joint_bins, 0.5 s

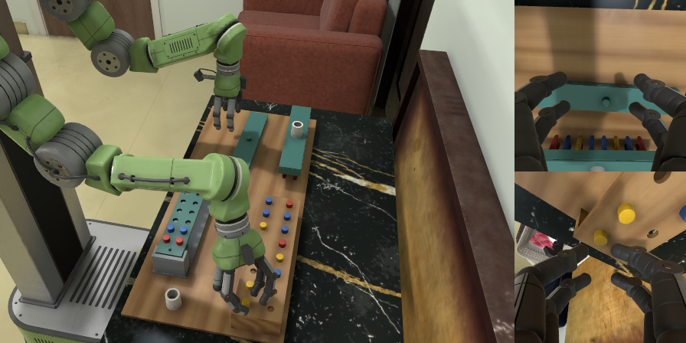R joints 6 8 23 72 131 103 100, 595 -329 822, 27 -32 -91, 77 64 0, 23, tips 18 -20 146, 18 19 147, -18 20 146, -18 -19 146. L joints 4 -13 30 94 121 147 27, 427 223 823, 0 0 -100, 0 100 0, 71, tips 18 43 146, 18 -43 146, -18 -43 146, -18 43 146. Torso joints 721. Base. Camera 668 -792 1597, -11 72 -69, 98 18 4

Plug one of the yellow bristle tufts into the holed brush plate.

128 131 122 123 132 118 135 44 128 130 128 128 126 128 128 126 128 128 130 128 128 128 128 128 128 128 128 143 128 128 128 128 128 128 128 128 128 128 128 128 128 128 128 128
